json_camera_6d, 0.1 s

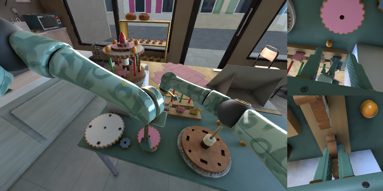R 63 60 664, -32 67 67, -19 64 -74, 12. L 31 107 426, 14 41 90, -94 -21 25, 44. Base. Head 0 41. Camera 537, 0 -75 -66
{"right": {"position": [0.063, 0.060, 0.664], "rotation": [0.927, 0.364, 0.084, -0.186, 0.644, -0.742], "gripper": 0.012}, "left": {"position": [0.031, 0.107, 0.426], "rotation": [-0.295, 0.886, -0.358, -0.945, -0.214, 0.249], "gripper": 0.044}, "base": [0.000, 0.000, 0.000], "head": [-0.002, 0.719]}

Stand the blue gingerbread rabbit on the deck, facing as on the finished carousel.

{"right": {"position": [0.063, 0.057, 0.660], "rotation": [0.928, 0.364, 0.084, -0.186, 0.645, -0.741], "gripper": 0.008}, "left": {"position": [0.031, 0.107, 0.426], "rotation": [-0.295, 0.886, -0.358, -0.945, -0.214, 0.249], "gripper": 0.044}, "base": [0.000, 0.000, 0.000], "head": [-0.002, 0.719]}
